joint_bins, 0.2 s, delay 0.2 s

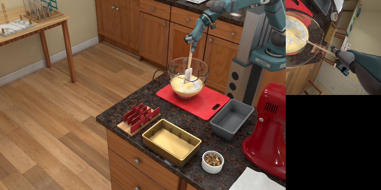R joints 96 28 68 28 -80, -43 -724 1250, -65 -53 -55, 72 -65 -23, 0, tips 66 95 79, 23 46 58, 5 45 53. Torso joints 642. Base. Camera 968 -1634 1915, -66 45 -60, 55 83 1

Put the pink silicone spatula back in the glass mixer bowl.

128 125 149 114 129 0 128 128 128 128 127 129 128 127 129 128 128 128 128
